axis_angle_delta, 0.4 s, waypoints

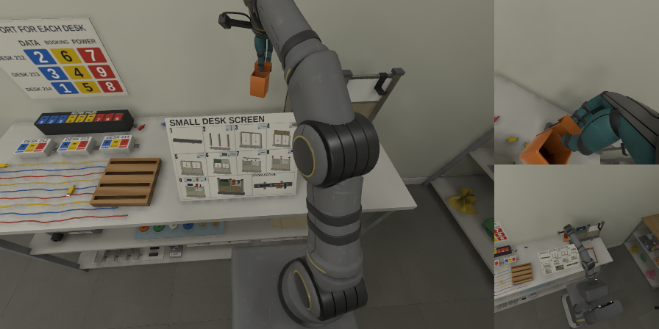R 569 76 395, -4 0 -100, 93 -35 -4, 15, tips 13 25 105, 18 53 105, 4 52 105. Base. Camera 13 154 694, 59 -4 -81, -6 -100 0

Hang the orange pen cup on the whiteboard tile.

position: 0.0 0.0 0.0; gripper: 0.1; thumb: 0.0 0.8 -0.2; index: 0.0 -0.4 -0.1; middle: 0.0 -0.4 -0.2
base: 2.1 -12.0 -0.2
